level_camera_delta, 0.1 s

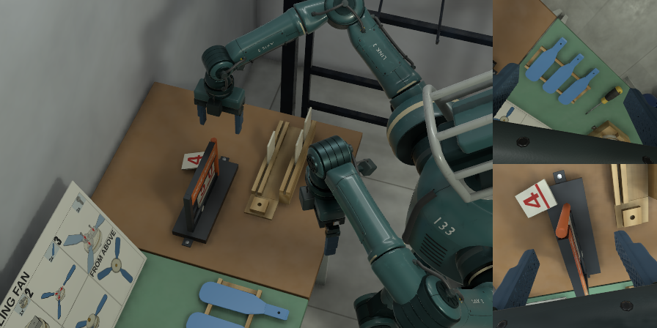R -81 1522 1275, -1 100 -1, 95 1 -33, 80. L 128 1320 856, 0 100 0, 20 0 -98, 110. Base. Camera 2571, -1 80 60, 100 1 0

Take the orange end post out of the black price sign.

R500503500 L500503500 B500500500
